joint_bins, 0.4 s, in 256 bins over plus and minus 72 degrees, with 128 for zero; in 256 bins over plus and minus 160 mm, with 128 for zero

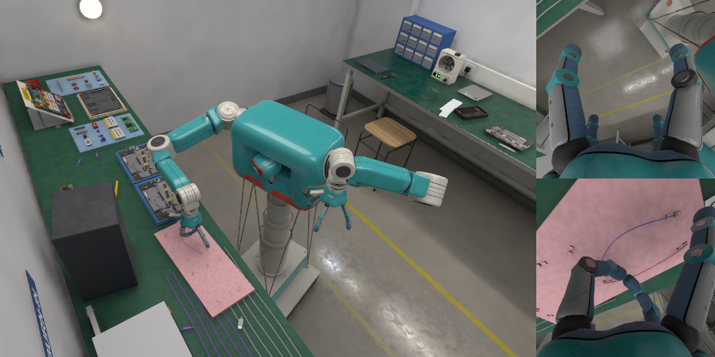R joints 72 36 -66 97 -102 92 78, 451 -110 60, 0 0 -100, -99 10 0, 0, tips 0 -8 110, 91 0 112, 0 5 109, -92 0 112. L joints 115 102 -74 130 -51 103 -33, 271 341 339, 0 0 -100, 0 -100 0, 126, tips 0 73 123, 73 0 123, 0 -73 123, -73 0 123. Torso joints 405. Base. Camera 1041 605 1181, -62 -41 -67, -60 80 7

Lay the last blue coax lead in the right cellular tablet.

136 104 124 101 126 124 109 6 128 128 129 131 128 126 128 130 129 126 128 126 128 128 128 128 128 128 128 255 128 128 128 128 128 128 128 128 128 128 128 128 128 128 128 128
